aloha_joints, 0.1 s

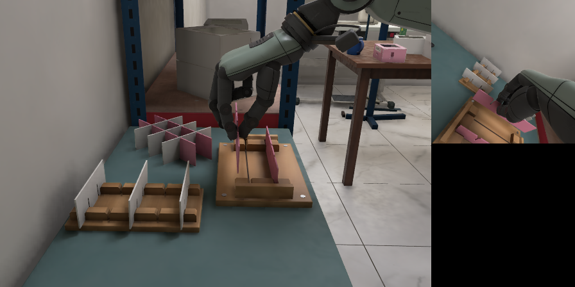R joints 7 -3 105 6 -58 -13, 589 -24 923, 14 -4 -99, 99 7 13, 0, tips 19 48 148, 31 63 150, 9 64 149, -14 51 68. Torso joints 792. Base. Camera 573 565 1147, 8 -92 -39, -100 -9 0
[0.119, -0.045, 1.833, 0.110, -1.015, -0.218, 0.00, 0.019, 0.048, 0.148, 0.031, 0.063, 0.150, 0.009, 0.064, 0.149, -0.014, 0.051, 0.068, 0.792, 0.000, 0.000, 0.000]

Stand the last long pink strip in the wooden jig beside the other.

[0.153, -0.075, 1.850, 0.125, -1.019, -0.253, 0.00, 0.021, 0.064, 0.141, 0.029, 0.055, 0.147, 0.008, 0.055, 0.146, -0.014, 0.052, 0.067, 0.792, 0.000, 0.000, 0.000]
